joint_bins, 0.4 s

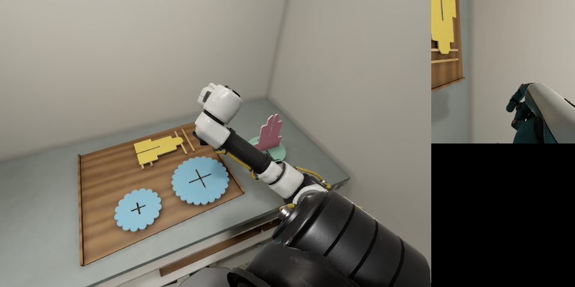R joints 7 43 124 1 -85 -10, 447 -477 270, 13 -74 -66, 99 13 5, 32, tips 16 15 108, 16 79 109, 7 43 75, -10 40 66, -21 39 60. Torso joints 433. Base. Head -45 45. Camera 51 -64 678, 50 -50 -71, -71 -71 0

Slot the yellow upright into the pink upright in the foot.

125 133 128 131 130 133 84 128 128 128 128 128 128 128 128 128 128 128 128 128 128 128 128 153 185 169 128 128
